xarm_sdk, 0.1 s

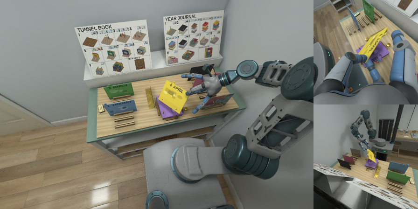R 374 -85 205, 20 72 -67, 34 -69 -64, 0, tips 0 -7 156, 98 0 155, 0 8 156, -99 0 156. Base. Head -10 58. Camera 8 151 738, 52 -9 -85, -17 -99 0
arm.set_servo_cartesian([373.6, -85.2, 205.3, -136.3, -22.3, 6.3])
arm.set_gripper_position(0)
arm.move_thumb(0.0, -7.3, 155.9)
arm.move_index(98.0, 0.0, 155.3)
arm.move_middle(0.0, 7.7, 156.2)
arm.move_ring(-99.0, 0.0, 155.7)
base.move(0.0, 0.0, 0.0)
head.move(-9.9, 58.1)

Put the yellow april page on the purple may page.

arm.set_servo_cartesian([365.5, -78.7, 179.9, -123.9, -22.2, -4.5])
arm.move_thumb(0.0, 17.4, 137.9)
arm.move_index(98.6, 0.0, 155.3)
arm.move_middle(0.0, -29.1, 124.9)
base.move(-0.1, 0.0, 0.0)
